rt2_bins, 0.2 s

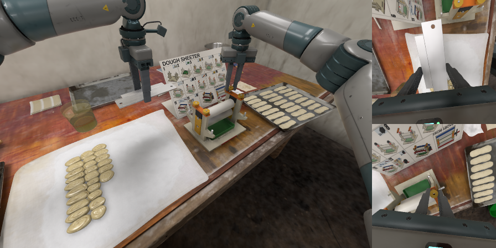R 756 -207 187, -1 0 -100, 2 -100 0, 24. L 615 159 239, 2 7 -100, -81 -59 -6, 73. Base. Head 0 42. Camera 141 0 517, 74 0 -67, 0 -100 0

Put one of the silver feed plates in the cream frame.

0 128 128 125 128 128 128 255 128 128 128 128 128 128 128 128 128 128 128 128
